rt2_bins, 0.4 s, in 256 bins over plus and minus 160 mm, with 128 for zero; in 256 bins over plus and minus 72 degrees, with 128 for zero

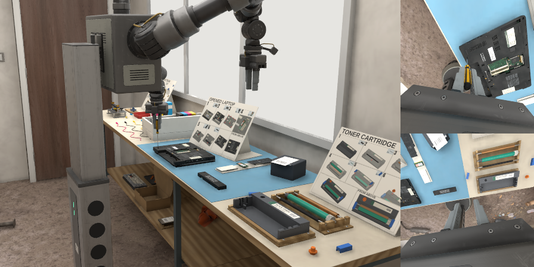R 449 -291 1241, 0 0 -100, -1 -100 0, 30. L 364 423 954, 1 0 -100, 76 -65 0, 14. Base. Camera -498 -1609 1457, 47 85 -24, 88 -48 0

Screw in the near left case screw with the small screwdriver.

0 128 128 128 128 128 128 186 128 128 128 129 129 41 255 128 128 128
